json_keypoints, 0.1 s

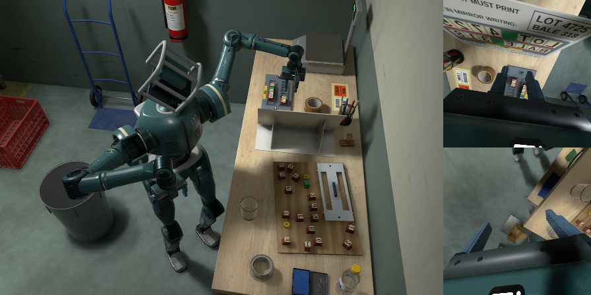R 360 -210 346, 0 0 -100, 0 100 0, 110. L 145 611 307, 0 0 -100, -74 -68 0, 36. Base. Camera 1109 -495 1560, -53 37 -76, 60 80 -3
{"right": {"points": [360.0, -210.3, 466.0, 360.1, -275.3, 346.0, 360.0, -145.3, 346.0]}, "left": {"points": [144.4, 611.3, 427.3, 124.0, 592.5, 307.3, 165.1, 630.2, 307.4]}, "base": [0.0, 0.0, 0.000]}

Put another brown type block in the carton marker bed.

{"right": {"points": [359.7, -210.0, 466.1, 359.8, -274.9, 346.1, 359.8, -144.9, 346.1]}, "left": {"points": [151.3, 605.8, 435.3, 131.6, 586.6, 315.2, 173.0, 623.9, 315.4]}, "base": [0.2, -0.1, 0.000]}
